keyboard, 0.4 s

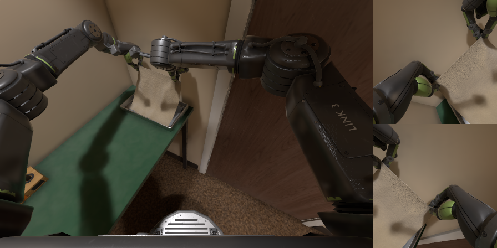R -44 372 532, 2 98 20, 27 -20 94, 0, tips 16 40 125, 24 51 126, 8 48 126, -10 43 56, -22 42 51. L -216 376 618, 9 98 16, -66 18 -73, 0, tips 15 -41 124, 25 -50 126, 6 -52 125, -10 -43 56, -22 -42 51. Base. Head 0 52. Camera 553, 0 79 61, 100 0 0

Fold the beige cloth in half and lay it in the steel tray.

R> a1 f12 k2 L> a1 f13 s1 k1 j1
